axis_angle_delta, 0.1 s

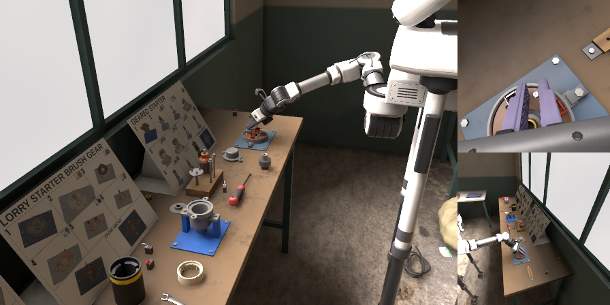R 776 -214 51, 64 -21 -74, -31 -95 1, 14. Base. Camera 187 1330 793, 36 -81 -47, -92 -40 -3

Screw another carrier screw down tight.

position: 0.0 -0.1 -1.2; rotation: 0.03 -0.12 0.99 1.0
